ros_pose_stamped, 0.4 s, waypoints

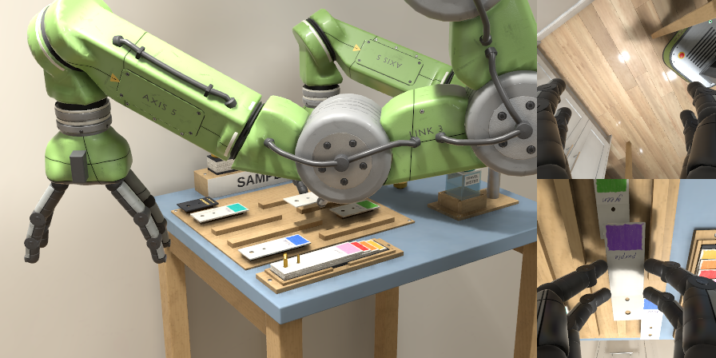R 424 -118 908, 0 0 -100, -91 41 0, 38, tips 18 -27 146, 18 27 147, -18 27 147, -18 -27 146. L 442 350 987, 6 -6 -100, -83 -56 -2, 126, tips 18 74 147, 18 -74 147, -18 -74 147, -18 74 147. Base. Camera -223 914 1368, 56 -76 -34, -81 -58 -3
right_pose: {position: {x: 0.4244, y: -0.1181, z: 0.9077}, orientation: {x: -0.542, y: 0.841, z: -0.003, w: 0.000}}
right_gripper: {position: 0.0384}
right_thumb: {thumb_x: 0.0184, thumb_y: -0.0275, thumb_z: 0.1464}
right_index: {index_x: 0.0184, index_y: 0.0269, index_z: 0.1466}
right_middle: {middle_x: -0.0184, middle_y: 0.0272, middle_z: 0.1468}
right_ring: {ring_x: -0.0184, ring_y: -0.0266, ring_z: 0.1464}
left_pose: {position: {x: 0.4418, y: 0.3503, z: 0.9874}, orientation: {x: 0.884, y: -0.466, z: 0.040, w: 0.011}}
left_gripper: {position: 0.1261}
left_thumb: {thumb_x: 0.0184, thumb_y: 0.0740, thumb_z: 0.1466}
left_index: {index_x: 0.0184, index_y: -0.0741, index_z: 0.1465}
left_middle: {middle_x: -0.0184, middle_y: -0.0741, middle_z: 0.1465}
left_ring: {ring_x: -0.0184, ring_y: 0.0741, ring_z: 0.1465}
base: {forward: 0.0000, left: 0.0000, turn_left: 0.000}

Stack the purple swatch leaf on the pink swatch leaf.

right_pose: {position: {x: 0.3662, y: -0.0075, z: 0.9080}, orientation: {x: -0.542, y: 0.840, z: 0.002, w: -0.001}}
right_gripper: {position: 0.0362}
right_thumb: {thumb_x: 0.0184, thumb_y: -0.0268, thumb_z: 0.1463}
right_index: {index_x: 0.0184, index_y: 0.0254, index_z: 0.1464}
right_middle: {middle_x: -0.0184, middle_y: 0.0254, middle_z: 0.1465}
right_ring: {ring_x: -0.0184, ring_y: -0.0242, ring_z: 0.1467}
left_pose: {position: {x: 0.4421, y: 0.3501, z: 0.9874}, orientation: {x: 0.884, y: -0.466, z: 0.041, w: 0.010}}
base: {forward: -0.0002, left: 0.0000, turn_left: 0.000}
